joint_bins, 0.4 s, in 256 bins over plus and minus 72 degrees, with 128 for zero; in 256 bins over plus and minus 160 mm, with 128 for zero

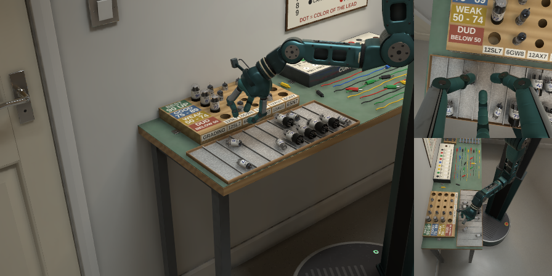R joints 17 -16 108 13 -40 142, 401 -107 96, 24 -26 -93, -96 -18 -20, 34, tips 0 -26 152, 22 12 152, -22 13 152. Torso joints 824. Base. Camera 588 1357 859, -4 -87 -49, -100 8 -4

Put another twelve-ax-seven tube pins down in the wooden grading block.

85 129 124 97 119 127 59 128 128 128 128 128 128 128 128 128 128 128 128 128
